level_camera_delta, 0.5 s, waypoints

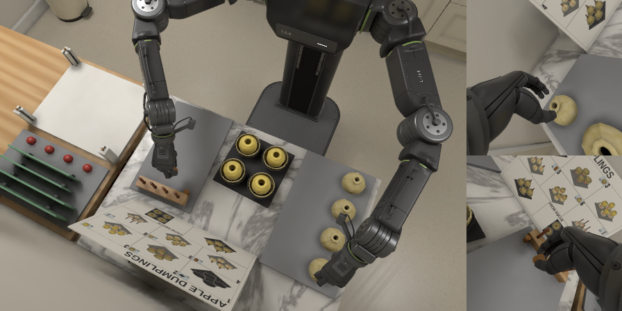R -229 936 336, 0 100 0, -10 0 -100, 9, tips 13 28 104, 20 50 105, 5 50 106, -8 34 51, -18 33 46. L 200 932 45, 0 100 0, 71 0 70, 33, tips 12 -16 105, 20 -62 105, 5 -62 105, -8 -34 56, -18 -33 51. Base. Camera 1017, -5 93 37, 100 5 0

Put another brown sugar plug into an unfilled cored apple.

R613472547500500500491t500513496i499494498m500494497r500501496l500501497 L500500500500500500499t500500500i500500500m500500500r500500499l500500500 B500500500
